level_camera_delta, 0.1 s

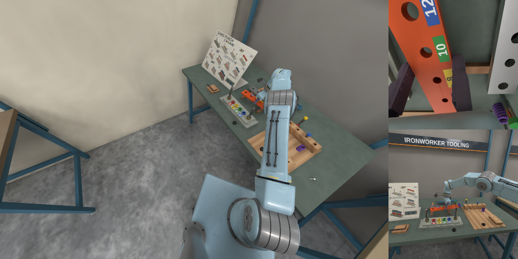R 456 634 663, -12 98 16, 79 -1 61, 48. Camera 699, 0 84 54, 100 0 0

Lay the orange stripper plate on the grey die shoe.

R499440499500499501490
